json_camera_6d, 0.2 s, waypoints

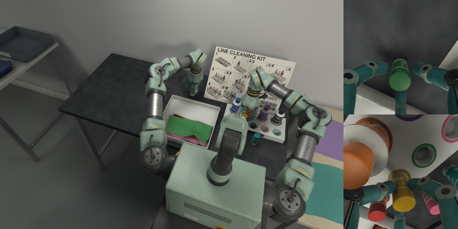R 376 15 1137, -6 76 65, -11 64 -76, 23, tips 0 -17 145, 18 9 146, -19 9 146. L 129 -159 1302, -1 53 85, 78 -53 34, 41, tips 0 29 146, 25 -15 146, -25 -14 146. Base. Camera 946, 0 -65 -76
{"right": {"position": [0.376, 0.015, 1.137], "rotation": [0.992, 0.121, -0.041, -0.110, 0.644, -0.757], "gripper": 0.023, "thumb": [0.000, -0.017, 0.145], "index": [0.018, 0.009, 0.146], "middle": [-0.019, 0.009, 0.146]}, "left": {"position": [0.129, -0.159, 1.302], "rotation": [-0.626, -0.662, 0.413, 0.780, -0.525, 0.340], "gripper": 0.041, "thumb": [0.000, 0.029, 0.146], "index": [0.025, -0.015, 0.146], "middle": [-0.025, -0.014, 0.146]}, "base": [0.000, 0.000, 0.000]}

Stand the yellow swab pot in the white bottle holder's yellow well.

{"right": {"position": [0.376, 0.019, 1.142], "rotation": [0.992, 0.120, -0.041, -0.110, 0.644, -0.757], "gripper": 0.008, "thumb": [0.000, -0.004, 0.138], "index": [-0.008, -0.001, 0.131], "middle": [0.007, -0.001, 0.131]}, "left": {"position": [0.129, -0.159, 1.302], "rotation": [-0.626, -0.662, 0.412, 0.780, -0.525, 0.340], "gripper": 0.042, "thumb": [0.000, 0.029, 0.146], "index": [0.026, -0.015, 0.146], "middle": [-0.025, -0.014, 0.146]}, "base": [0.000, 0.000, 0.000]}
